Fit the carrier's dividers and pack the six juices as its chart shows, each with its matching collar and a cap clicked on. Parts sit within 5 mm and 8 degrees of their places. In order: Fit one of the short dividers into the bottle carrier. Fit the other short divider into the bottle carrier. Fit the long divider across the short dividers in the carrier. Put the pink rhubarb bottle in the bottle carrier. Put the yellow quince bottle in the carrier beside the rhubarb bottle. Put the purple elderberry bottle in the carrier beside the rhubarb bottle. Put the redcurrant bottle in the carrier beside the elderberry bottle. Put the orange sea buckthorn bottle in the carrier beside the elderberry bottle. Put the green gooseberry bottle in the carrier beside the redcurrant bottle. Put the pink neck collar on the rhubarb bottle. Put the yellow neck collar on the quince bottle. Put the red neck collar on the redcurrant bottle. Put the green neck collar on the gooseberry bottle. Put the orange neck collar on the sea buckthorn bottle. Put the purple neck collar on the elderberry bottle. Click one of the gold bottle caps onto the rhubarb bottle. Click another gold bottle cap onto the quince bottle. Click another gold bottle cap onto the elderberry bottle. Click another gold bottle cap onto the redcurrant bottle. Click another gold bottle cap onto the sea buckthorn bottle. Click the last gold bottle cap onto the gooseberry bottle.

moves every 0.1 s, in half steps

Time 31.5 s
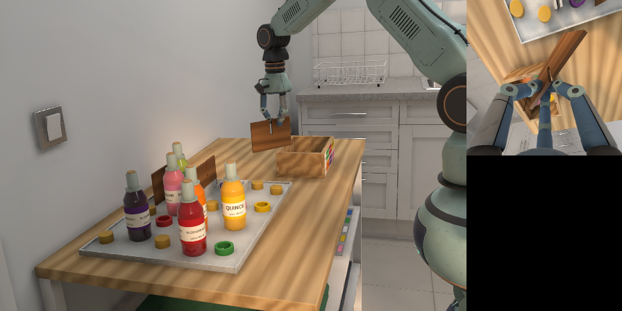C516 R530575591499600501463499593000t500489646i505505644m496505645e577477526

R546498538500534500500
R546498538501534498500
R548498539501536498500
R548498542500536500500
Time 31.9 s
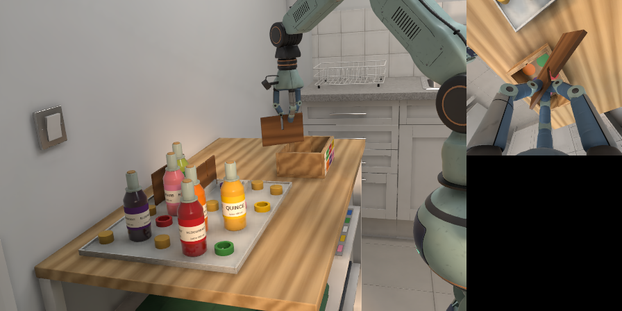C516 R540574600500600501489499599000t500489646i505505644m496505645e581478530

R550498543500534500500
R552498544500534500500
R555498547500534500500
R556500550502534501500
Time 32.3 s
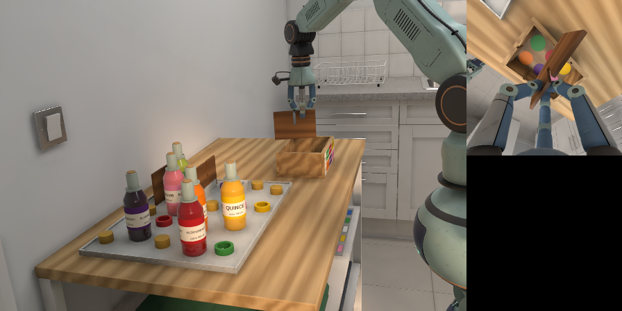C516 R552574610500600501515499599000t500489646i505505644m496505645e586480535

R558504549502532501500
R557508548500528500500
R536516531500518500500
R513522513501510498500
